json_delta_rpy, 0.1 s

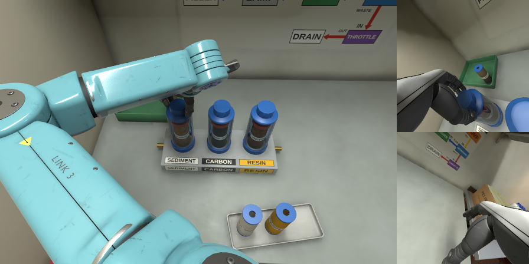R 461 -105 258, 0 0 -100, 100 0 0, 96, tips 15 -12 123, 21 106 124, 4 106 125. L 380 524 213, 1 0 -100, -19 -98 0, 51, tips 15 -14 124, 21 -80 125, 4 -80 125. Base. Camera 71 256 671, 48 32 -82, 53 -85 -2

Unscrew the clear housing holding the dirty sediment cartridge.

{"left": {"position": {"x": -0.1, "y": 0.5, "z": -0.3}, "rotation": {"roll": 0.2, "pitch": 0.1, "yaw": -11.4}, "grip": 0.54}}
